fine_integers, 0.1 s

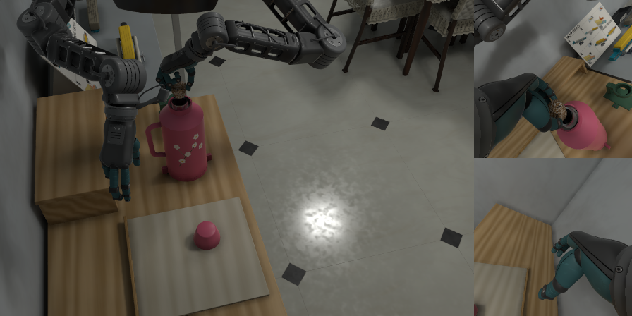R 718 2 430, 1 0 -100, 99 -13 1, 83, tips 15 -2 124, 24 96 125, 6 95 125, -10 41 66. L 324 60 353, 0 0 -100, 6 100 0, 37, tips 15 -21 124, 24 -73 126, 6 -72 125, -10 -43 55. Base. Camera 1380 248 1263, -66 -1 -75, -2 100 0
71805,202,42969,23602,20674,77,8252,1508,-197,12443,2351,9581,12545,628,9528,12520,-997,4053,6602,32372,5997,35301,933,31354,29,3660,1518,-2113,12409,2371,-7302,12561,638,-7243,12495,-997,-4280,5523,0,0,0

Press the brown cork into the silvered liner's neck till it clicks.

71833,175,42989,23598,20665,75,8294,1526,-200,12441,2371,9597,12549,631,9575,12513,-998,4060,6556,32056,6065,35301,1018,31388,86,2162,1623,-3533,12105,2295,-6594,12445,632,-6575,12299,-993,-4200,5570,2,4,0
